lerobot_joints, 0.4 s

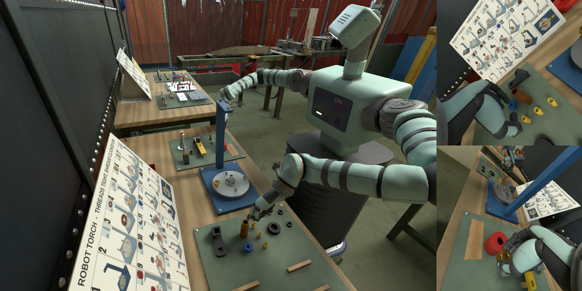R joints 16 83 -18 112 111 -57 -14, 434 -338 87, 0 0 -100, 63 78 -1, 17, tips 13 24 104, 20 52 105, 5 54 105. L joints 81 70 -88 119 63 -78 117, 513 226 86, 0 0 -100, -98 -19 0, 12, tips 14 -22 90, 14 -56 91, 5 -37 62. Torso joints 212. Base. Camera 781 569 624, -28 -79 -55, -95 32 1
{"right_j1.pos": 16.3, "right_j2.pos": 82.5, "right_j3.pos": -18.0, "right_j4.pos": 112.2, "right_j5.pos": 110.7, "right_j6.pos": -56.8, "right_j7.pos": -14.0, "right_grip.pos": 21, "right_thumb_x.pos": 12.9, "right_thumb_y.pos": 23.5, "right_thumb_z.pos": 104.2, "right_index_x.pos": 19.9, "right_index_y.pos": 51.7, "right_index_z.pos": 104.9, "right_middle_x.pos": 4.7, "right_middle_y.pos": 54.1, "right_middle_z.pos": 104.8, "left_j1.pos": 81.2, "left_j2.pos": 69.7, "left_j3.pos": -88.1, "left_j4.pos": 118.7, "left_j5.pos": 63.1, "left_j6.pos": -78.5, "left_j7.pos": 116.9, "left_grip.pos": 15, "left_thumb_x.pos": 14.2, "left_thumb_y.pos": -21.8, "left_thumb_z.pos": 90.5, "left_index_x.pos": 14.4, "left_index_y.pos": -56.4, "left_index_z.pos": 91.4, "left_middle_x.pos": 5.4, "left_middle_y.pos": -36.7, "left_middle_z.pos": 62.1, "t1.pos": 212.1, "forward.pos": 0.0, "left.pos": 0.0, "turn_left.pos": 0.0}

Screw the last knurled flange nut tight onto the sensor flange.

{"right_j1.pos": 32.6, "right_j2.pos": 76.4, "right_j3.pos": -28.9, "right_j4.pos": 121.7, "right_j5.pos": 97.0, "right_j6.pos": -62.8, "right_j7.pos": 11.7, "right_grip.pos": 3, "right_thumb_x.pos": 14.0, "right_thumb_y.pos": 41.0, "right_thumb_z.pos": 98.4, "right_index_x.pos": 18.6, "right_index_y.pos": 43.7, "right_index_z.pos": 102.1, "right_middle_x.pos": 4.5, "right_middle_y.pos": 45.7, "right_middle_z.pos": 101.2, "left_j1.pos": 81.2, "left_j2.pos": 69.7, "left_j3.pos": -88.1, "left_j4.pos": 118.7, "left_j5.pos": 63.0, "left_j6.pos": -78.4, "left_j7.pos": 116.9, "left_grip.pos": 15, "left_thumb_x.pos": 14.3, "left_thumb_y.pos": -21.8, "left_thumb_z.pos": 90.5, "left_index_x.pos": 14.4, "left_index_y.pos": -56.4, "left_index_z.pos": 91.4, "left_middle_x.pos": 5.4, "left_middle_y.pos": -36.1, "left_middle_z.pos": 62.0, "t1.pos": 212.0, "forward.pos": 0.0, "left.pos": 0.0, "turn_left.pos": 0.0}
